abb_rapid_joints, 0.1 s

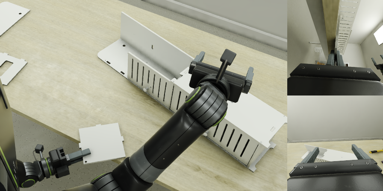R joints 42 -17 96 25 -72 153, 648 89 485, 62 72 -29, 76 -65 0, 110. L joints -22 -5 53 0 59 -93, 308 230 3, 99 13 0, 0 0 100, 7. Torso joints 842. Camera 242 -442 1096, 23 61 -76, 95 -30 5
T_ROB_R: MoveAbsJ [42.1,-17.4,96.1,24.7,-72.3,153.1], vmax, fine, tool0;
T_ROB_R: g_MoveTo 110.0;
T_ROB_L: MoveAbsJ [-22.4,-4.8,52.9,0.2,59.1,-93.4], vmax, fine, tool0;
T_ROB_L: g_MoveTo 6.5;
Set_torso [842.3];

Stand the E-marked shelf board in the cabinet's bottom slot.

T_ROB_L: MoveAbsJ [-23.9,-5.0,55.9,-0.5,57.3,-93.1], vmax, fine, tool0;
T_ROB_L: g_MoveTo 0.0;
